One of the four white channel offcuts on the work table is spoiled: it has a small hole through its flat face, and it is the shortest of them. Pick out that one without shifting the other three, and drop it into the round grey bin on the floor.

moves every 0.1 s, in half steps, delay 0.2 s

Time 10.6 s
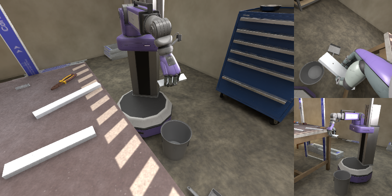C537 R529586397493593535547534419031t515521622i520567623m504567623r487565620l472564608e508530424

R549588548511462498500
R544594545511464498500
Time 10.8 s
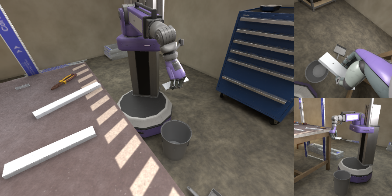C537 R533592401489592537555536425031t515521622i520567623m504567623r487565620l472564608e510534425

R538600543511466498500
R532606539509466497500
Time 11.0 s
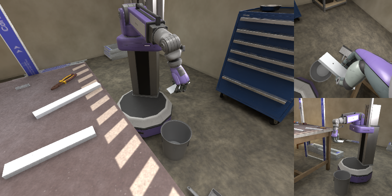C537 R538601406484591539565539435031t515521622i520567623m504567623r487565620l472564608e515541425

R528610534509468497500
R521610529508470498500
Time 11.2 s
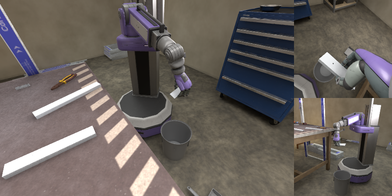C537 R543614412479589540574542448031t515521622i520567623m504567623r487565620l472564608e520555425

R516610526507472500500
R512612521506478499500
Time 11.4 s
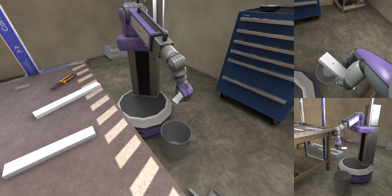C537 R545623414476588541579542456031t515521622i520567623m504567623r487565620l472564608e522560424

R506612516504488498500
R500612514501494498500
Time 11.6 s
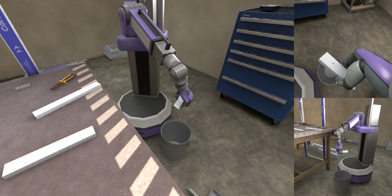C537 R547635417471587540583544466031t515521622i520567623m504567623r487565620l472564608e525570424

R497610512
R494602508
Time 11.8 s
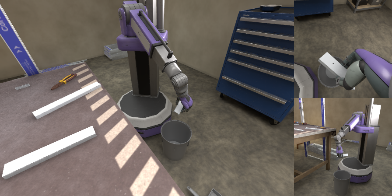C537 R548647419469586540585544471031t515521622i520567623m504567623r487565620l472564608e527581423

R494590505
R495574507
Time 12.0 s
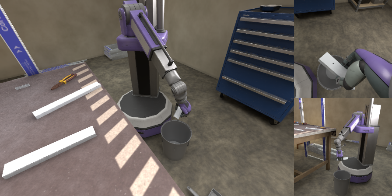C537 R547662420469586540585544472031t515521622i520567623m504567623r487565620l472564608e527596423

R497556505
R498536503
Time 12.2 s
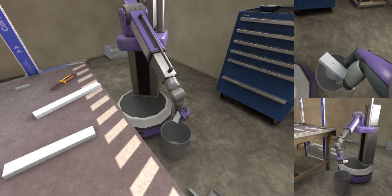C537 R547671421469586540585544472031t515521622i520567623m504567623r487565620l472564608e527603423

R499516502
Rt498523493i500487497
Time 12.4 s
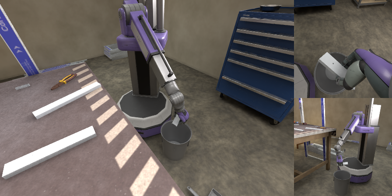C537 R547675421469586540585544472031t515521622i520567623m504567623r487565620l472564608e527606423

hold
hold
